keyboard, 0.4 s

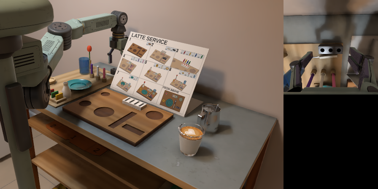R -104 473 1360, 0 100 0, 79 0 -61, 102. Base. Camera 546, 2 43 90, 100 -6 0

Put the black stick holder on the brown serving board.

> f15
